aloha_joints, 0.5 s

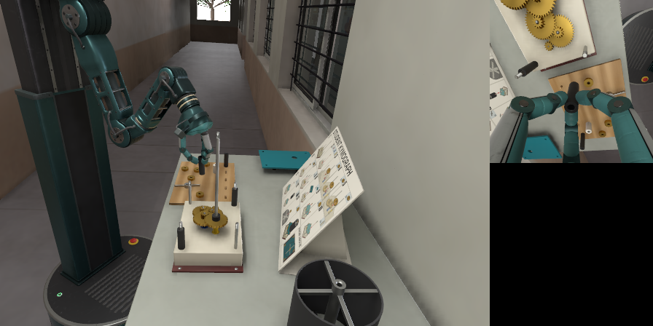R joints -9 10 133 -13 -100 -158, 450 48 183, 12 11 -99, -95 30 -8, 12, tips 0 -14 152, 13 8 152, -12 7 152. Torso joints 649. Base. Camera 954 -629 586, -42 80 -44, 87 49 6
[-0.158, 0.183, 2.328, -0.223, -1.741, -2.762, 0.08, 0.000, -0.014, 0.152, 0.013, 0.008, 0.152, -0.012, 0.007, 0.152, 0.649, 0.000, 0.000, 0.000]

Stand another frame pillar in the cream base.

[-0.003, 0.251, 2.398, -0.195, -1.869, -2.828, 0.00, 0.000, -0.008, 0.149, 0.004, 0.002, 0.147, -0.003, 0.001, 0.147, 0.649, 0.000, 0.000, 0.000]
